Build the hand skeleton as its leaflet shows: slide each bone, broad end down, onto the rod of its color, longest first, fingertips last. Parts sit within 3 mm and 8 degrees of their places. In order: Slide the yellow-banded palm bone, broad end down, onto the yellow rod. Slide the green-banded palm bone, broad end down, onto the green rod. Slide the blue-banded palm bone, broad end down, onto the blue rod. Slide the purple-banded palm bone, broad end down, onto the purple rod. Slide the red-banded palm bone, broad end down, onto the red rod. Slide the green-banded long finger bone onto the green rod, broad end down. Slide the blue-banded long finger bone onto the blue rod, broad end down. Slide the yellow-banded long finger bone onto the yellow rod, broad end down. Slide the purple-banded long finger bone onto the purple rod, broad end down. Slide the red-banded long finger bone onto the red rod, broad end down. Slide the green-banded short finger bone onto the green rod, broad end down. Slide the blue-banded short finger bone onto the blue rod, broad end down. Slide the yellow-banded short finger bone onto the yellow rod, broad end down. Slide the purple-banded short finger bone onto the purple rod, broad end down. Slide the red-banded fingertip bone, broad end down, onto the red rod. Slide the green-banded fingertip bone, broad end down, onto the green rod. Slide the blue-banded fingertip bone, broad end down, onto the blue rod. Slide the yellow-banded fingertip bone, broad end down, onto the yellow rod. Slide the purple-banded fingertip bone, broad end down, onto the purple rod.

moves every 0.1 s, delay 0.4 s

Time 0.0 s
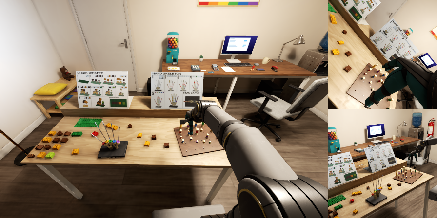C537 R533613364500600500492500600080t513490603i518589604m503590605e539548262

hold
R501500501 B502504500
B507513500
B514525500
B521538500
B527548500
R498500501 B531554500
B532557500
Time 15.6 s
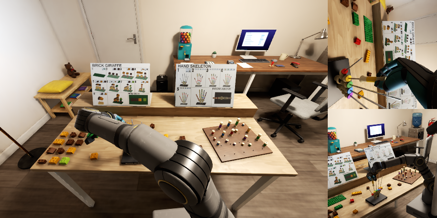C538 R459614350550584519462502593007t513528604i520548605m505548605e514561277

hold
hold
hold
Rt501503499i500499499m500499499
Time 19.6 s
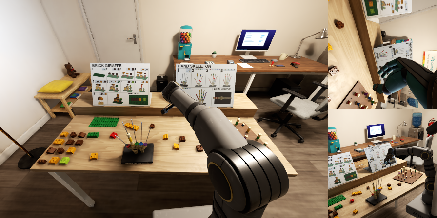C538 R535603376553584503492502600026t512520605i520559605m505558605e536553274

R564523521501508500500
R563523520501508500500
R564523520501508500500
R563523520501508500500
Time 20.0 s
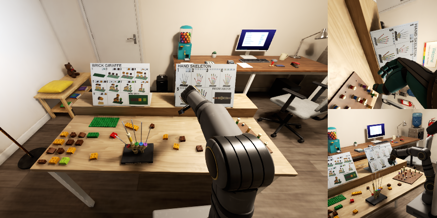C538 R556611383554584498502501600026t512520605i520559605m505558605e537555280

R563523521501507499500
R563523521501507499500
R563523521501507499500
R563524520500506500500
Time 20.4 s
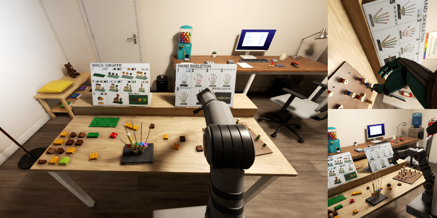C538 R578619389553584493512501599026t512520605i520559605m505558605e539560291

R561525519500506500500
R557524517501505500500
R548523515501504500500
R536520511501503500500
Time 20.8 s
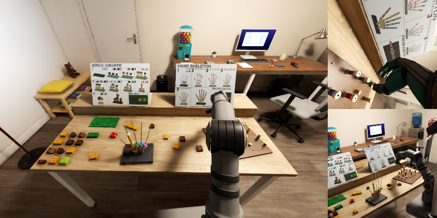C538 R602628397553584488522500598026t512520605i520559605m505558605e548572307

R523516507
R513510503501501499500
hold
hold
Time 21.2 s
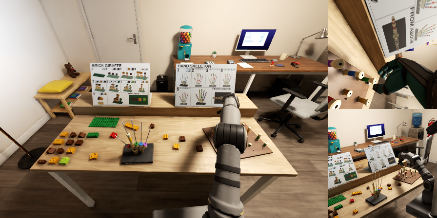C538 R619636402552584485527501596026t512520605i520559605m505558605e557583313

R500500500500500500500
hold
hold
hold
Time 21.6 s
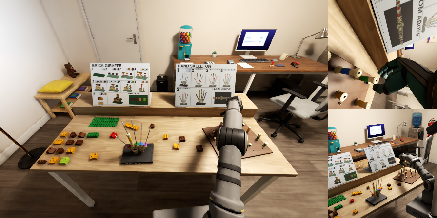C538 R625640404552584484529500596026t512520605i520559605m505558605e561589316

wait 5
R499500500
hold
R499499500
hold
hold
hold
R501507499
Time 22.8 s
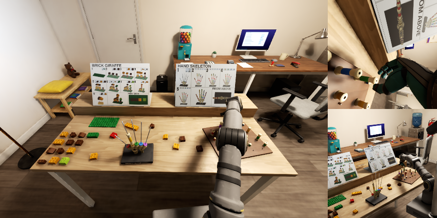C538 R625640404552584484529500596026t512520605i520559605m505558605e561589316

R503515498
R504521498
R504519498
R503513498
hold
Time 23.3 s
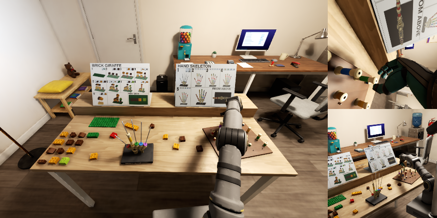C538 R625641404552584484529500596026t512520605i520559605m505558605e561590316

hold
Rt500503500i500497500m500497500
Rt500506500i500495500m500495500
Ri500495500
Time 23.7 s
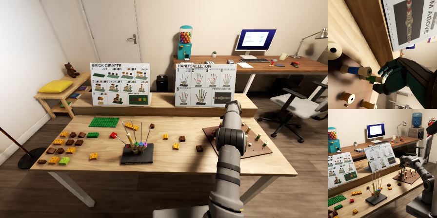C538 R626647403552584484529500596026t512520605i520559605m505558605e561591317

Rt500505500i500494500m500495500
Rt500504500i500494500m500495500
Rt500504500i500494500m500495500
Rt500505500i500494500m500495500
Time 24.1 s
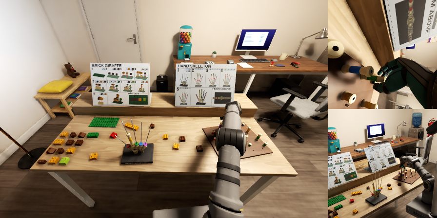C538 R626648403552584484529500596019t513523605i520555606m505555605e561591317

Rt500500499i500499500m500495500
Rm500495500
Rt501506498i499496498m500499499
Rt501509498i499494498
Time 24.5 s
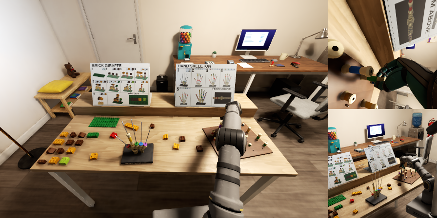C538 R626647403552584484529500596009t512527605i521550606m505549605e561591317

Rt500508499i499495499
Ri499496499
Rt500505499m500498499
Rt501505499
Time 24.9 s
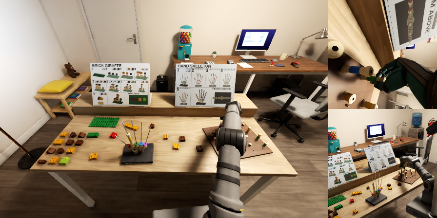C538 R626647403552584484529500596008t513528604i521548606m506547605e561591317

hold
R500499500
R500493500
R500485500
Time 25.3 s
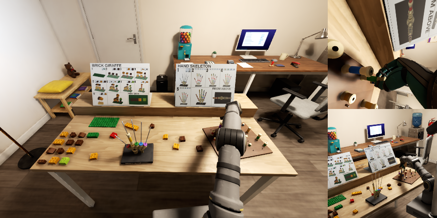C538 R626647403552584484529500596007t512528605i521549606m506548605e561591317

R496472498
R490462496500499500500
R476454492500498501500
R463453488500497501500t501506498
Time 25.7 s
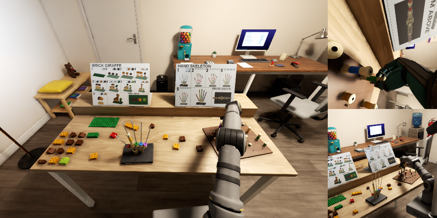C538 R626646403552584484529500596008t512528605i521548606m506548605e561590316

R451457485501497501500
R445463482500497501500t501507498i499495499
R441469480500497501500
R438473479500496501500
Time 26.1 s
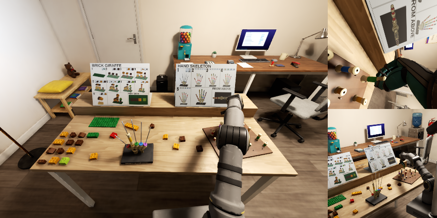C538 R622634402552584485528500596007t512528605i521548606m506548605e559584314

R437476479500496501500
R437477479500496501500
R437477480500497502500
R437477480500497502500
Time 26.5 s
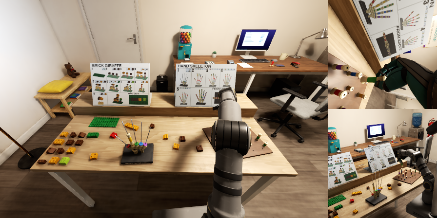C538 R601620395552585489523499597007t512529605i521548606m506548605e546567301

R437476480500496502500
R437477479500496501500
R438476479500496501500
R437477479500496501500
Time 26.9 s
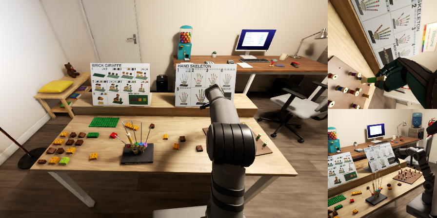C538 R582613389551585491519498598007t512529604i521548606m506548605e540560292

R437476480500496501500
R437477480500496502500
R438476480500496502500
R438477480500496502500
